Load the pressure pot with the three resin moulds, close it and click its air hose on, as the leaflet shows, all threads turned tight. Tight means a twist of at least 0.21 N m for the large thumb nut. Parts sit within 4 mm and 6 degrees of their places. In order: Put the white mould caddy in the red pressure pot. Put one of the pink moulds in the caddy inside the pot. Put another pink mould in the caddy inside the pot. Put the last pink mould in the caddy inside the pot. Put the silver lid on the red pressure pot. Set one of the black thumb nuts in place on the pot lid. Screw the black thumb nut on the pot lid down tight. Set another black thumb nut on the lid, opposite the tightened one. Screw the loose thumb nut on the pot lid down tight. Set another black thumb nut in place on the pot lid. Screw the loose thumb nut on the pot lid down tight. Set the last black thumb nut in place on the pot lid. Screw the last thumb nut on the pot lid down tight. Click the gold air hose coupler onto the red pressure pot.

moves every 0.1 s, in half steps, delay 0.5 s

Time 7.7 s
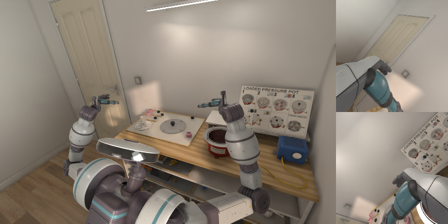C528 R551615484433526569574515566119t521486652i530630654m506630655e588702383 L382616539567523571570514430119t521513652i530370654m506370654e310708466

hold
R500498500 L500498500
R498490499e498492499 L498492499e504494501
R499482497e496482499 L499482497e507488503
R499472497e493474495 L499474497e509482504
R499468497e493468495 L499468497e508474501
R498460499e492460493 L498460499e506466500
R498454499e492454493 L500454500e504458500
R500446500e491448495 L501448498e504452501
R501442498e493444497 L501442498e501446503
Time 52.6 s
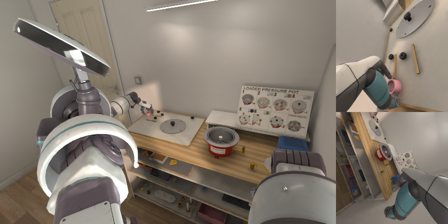C528 R585627341546588495511500599034t521521653i521596655m509554593e498554225 L430696627499593536400500497040t521484653i521400655m509446593e353647512

Li500505500
Lt500496500i500506500
Lt500497500i501506500
Lt500497500i501506500
Lt500497500i501506500
Lt500497500i500506500
Lt501500500i500502500
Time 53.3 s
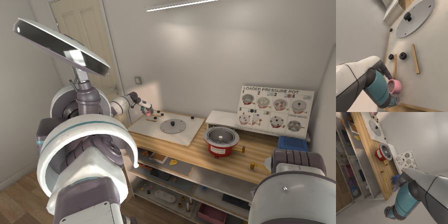C528 R585627340546588495511500599034t521521653i521596655m509554593e498554225 L430695627499593536400500497032t521477653i521405655m509446593e353647511

Lt501496500i501504499m500500498
Lt501494499i501505498m500501496
Lt501492499i501507499
L503490499t500493499m500500496
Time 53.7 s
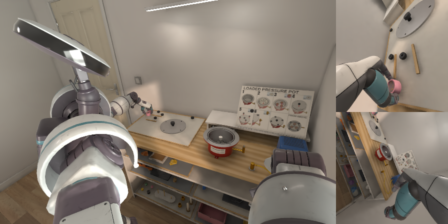C528 R585627340546588495511500599034t521521653i521596655m509554593e498554225 L430695627499593536400500497026t521475653i522411655m509446593e353647511

L505472498m500500496
L518458486500502500500m500500496
L538458463500504500500m500500496
L560466444500506500500
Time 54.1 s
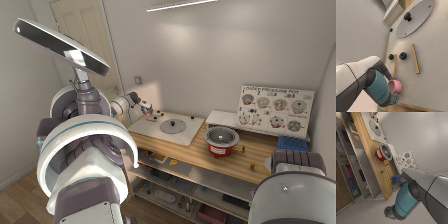C528 R585627340546588495511500599034t521520653i521596655m509554593e498554225 L430695627499593536400500497024t521474653i523413654m509446590e353647511

L575474433500508500500m500499497
L581478429500508500500
L583482425498510499500e513520490
L581480424498510499500
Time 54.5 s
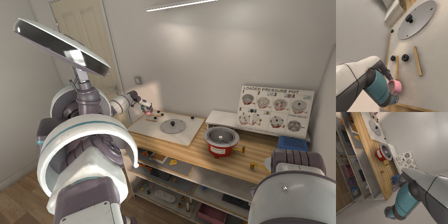C528 R585627341546588495511500599034t521520653i521596655m509554593e498554225 L432690625499593536400500498024t521474653i523413655m509447585e352645512

L584480423498508499500
L583478425501508498500
L583480425499508497500
L583482425498510499500
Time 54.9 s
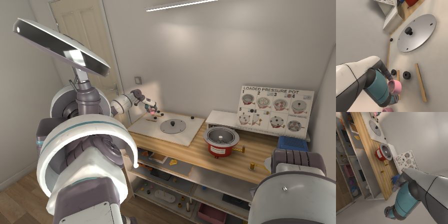C528 R585627340546588495511500599034t521521653i521596655m509554593e498554225 L447685611500593537400499503024t521474653i523413655m509446582e352648510

L582480427498510499500e538514502
L583482425498510499500
L583482425500508500500
L583480425500508500500
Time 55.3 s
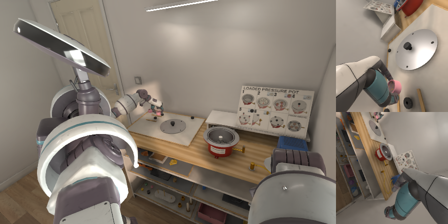C528 R585627340546588495511500599034t521521653i521596655m509554593e498554225 L462681598502593537400499508024t521474653i523413655m509446582e355650509

L583480425501508498500
L583480425499510497500e556516500
L583480425498510499500e561518498
L583480425498508499500
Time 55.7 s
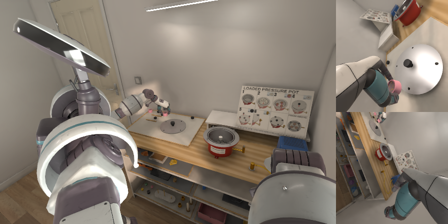C528 R585627341546588495511500599034t521521653i521596655m509554593e498554225 L481677581505593536401499515024t521474653i523413655m509446582e364653510

L583480425498508499500
L583480425498508499500
L582478427501510498500
L581480424501510498500e575514490
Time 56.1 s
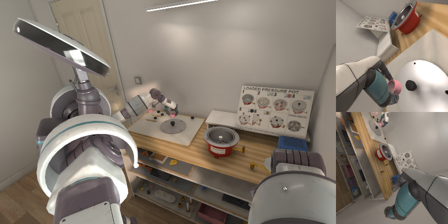C528 R585627340546588495511500599034t521521653i521596655m509554593e498554225 L498673566507593536402500521024t521474653i523413655m509446582e375656510

L581482424500510500500e578512487
L583482425498508499500e580510486
L583478425500508500500e580504486
L581482424500508500500e582504482
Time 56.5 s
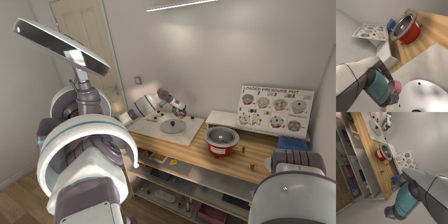C528 R585627340546588495511500599034t521521653i521596655m509554593e498554225 L513669553509593535403499526024t521474653i523413655m509446582e385658510

L583480425501508498500
L583482425499508497500
L584482423498510499500
L583484425500510500500
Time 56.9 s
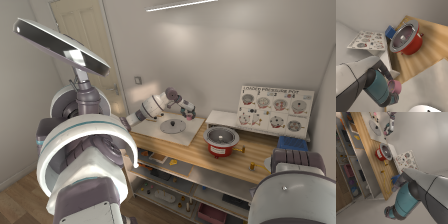C528 R585627340546588495511500599034t521521653i521596655m509554593e498554225 L531665536511593534405500532024t521474653i523413655m509446582e404660508

L583488425500510500500
L582494422501508498500
L584496423501508498500
L578504427500508500500e573498460
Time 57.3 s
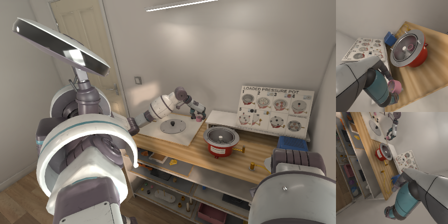C528 R585627340546588495511500599034t521521653i521596655m509554593e498554225 L548661520514593533407500537024t521474653i523413655m509446582e421660504

L570512435498508499500
L554524450499506497500
L530532473
L510530491
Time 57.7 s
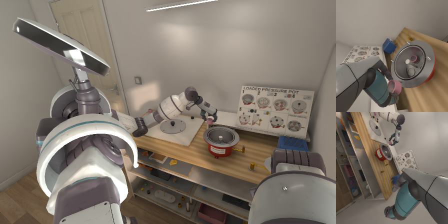C528 R585627341546588495511500599034t521521653i521596655m509554593e498554225 L565659505515593533410500543024t521474653i523413655m509446582e437658498

L499518497
L500504500
hold
hold
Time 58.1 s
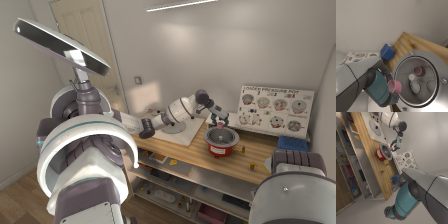C528 R585627340546589495511500599034t521521653i521596655m509554593e498554225 L578662494517593532412500547024t521474653i523413655m509446582e446658492

hold
hold
R500500500
hold
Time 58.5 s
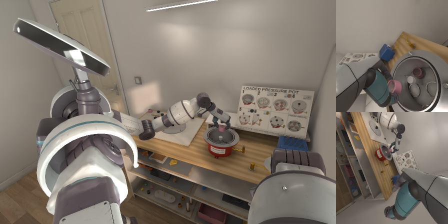C528 R585626341546588495511500599034t521521653i521596655m509554593e498554225 L579666493518593532412500547024t521474653i523413655m509446582e446660491

L500502500
L499516497
L500532496501500503500
L500546496
L501548496
L499554497
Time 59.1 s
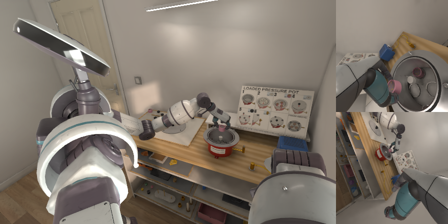C528 R585627340546588495511500599034t521521653i521596655m509554593e498554225 L579666493518593532412501547024t521474653i523413655m509446582e446660491

L498556499t501494499m500499499
L498556499
L500554500
L500550500
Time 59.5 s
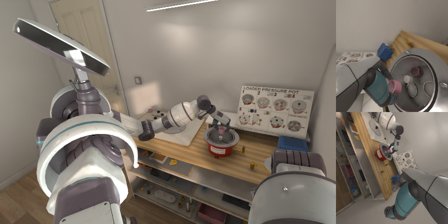C528 R585627340546588495511500599034t521521653i521596655m509554593e498554225 L579671492517593532412499547024t521474653i523413655m509446582e445661490

L500542500
L498526499
hold
hold
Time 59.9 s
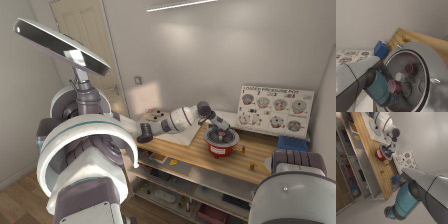C528 R585627340546588495511500599034t521521653i521596655m509554593e498554225 L579682492516593532412499547024t521474653i523413655m509445581e442664488

hold
L500500500
hold
L503500499
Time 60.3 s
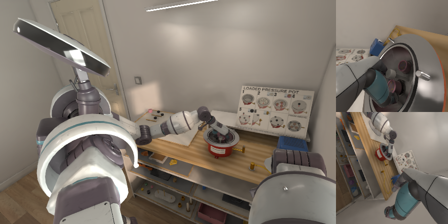C528 R585627340546588495511500599034t521521653i521596655m509554593e498554225 L579691492516593532412499547025t522474653i523413655m509445581e440667486

L503502499
L503506499
L500510500
L500512500
L500512500
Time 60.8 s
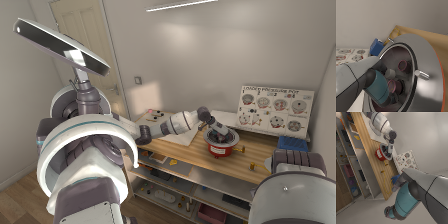C528 R585627340546588495511500599034t521521653i521596655m509554593e498554225 L579691492517593532412499547025t522474653i523413655m509445581e440667486

L500510500
L500510500
L500510500
L500512500
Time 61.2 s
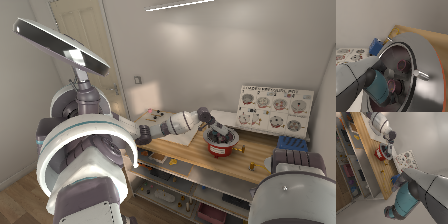C528 R585627340546588495511500599034t521521653i521596655m509554593e498554225 L579693492517593532412499547025t522474653i523413655m509445581e440667486

L500510500
L500500500
hold
hold
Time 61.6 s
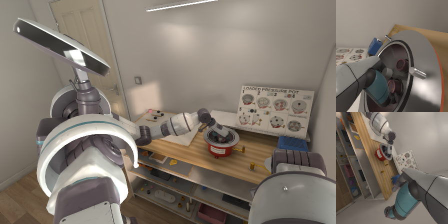C528 R585627340546588495511500599034t521521653i521596655m509554593e498554225 L579695492517593532412499547024t522474653i523413655m509445581e440667485

hold
hold
hold
Lt500497500i500503500
